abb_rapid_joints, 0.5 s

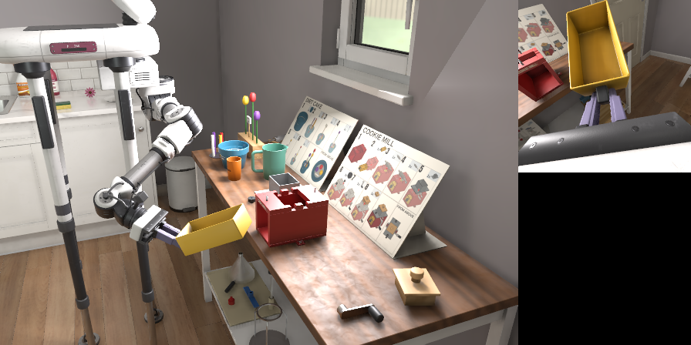R joints 80 96 117 71 135 99 -119, 181 -694 103, 76 -53 -38, -58 -82 0, 17. Torso joints 674. Base. Camera 30 -1708 716, 32 87 -39, 94 -34 -1
MoveAbsJ [80.0,96.3,116.8,70.9,135.4,99.2,-119.3], vmax, fine, tool0;
g_MoveTo 17.4;
Set_torso [674.4];
Set_base [0.0,0.0,0.0];

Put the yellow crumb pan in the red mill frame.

MoveAbsJ [80.1,96.3,116.9,70.7,135.5,99.2,-119.3], vmax, fine, tool0;
g_MoveTo 0.5;
Set_base [29.5,58.3,1.3];
